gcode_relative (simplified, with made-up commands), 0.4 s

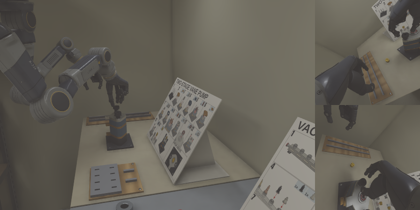R 438 133 1023, 0 0 -100, 58 82 0, 36, tips 15 21 124, 24 73 126, 6 72 125, -10 41 66, -21 39 60. L 342 345 1053, 1 0 -100, -100 -1 -1, 28, tips 15 -17 124, 15 -76 125, 7 -43 74, -10 -40 66, -21 -39 60. Base. Camera 379 -959 1308, 21 94 -27, 97 -22 -2

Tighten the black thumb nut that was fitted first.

T1 G91 G1 X-0.6 Y-0.5 Z-21.4 A0.0 B0.0 C0.5 S34.3
T1 M100 (thumb) 0.1 1.0 0.0
T1 M100 (index) 0.0 -0.9 0.0
T1 M100 (middle) -0.2 -1.7 0.2
T2 G91 G1 X0.0 Y0.0 Z0.0 A0.0 B0.0 C0.0 S28.1
